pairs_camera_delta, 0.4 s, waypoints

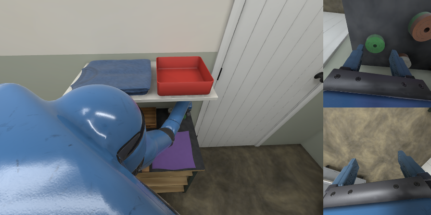R 627 610 500, 0 70 72, -62 -56 55, 94. L 158 42 976, 1 55 83, -100 -4 3, 62. Head 52 46. Camera 776, 0 -70 -72

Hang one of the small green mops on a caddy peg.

R: position x=+0 y=+0 z=+0 | L: position x=+7 y=+1 z=+1 rotation rx=+0.0 ry=+0.3 rz=+0.4 | head pan=-0.2 tilt=+0.1
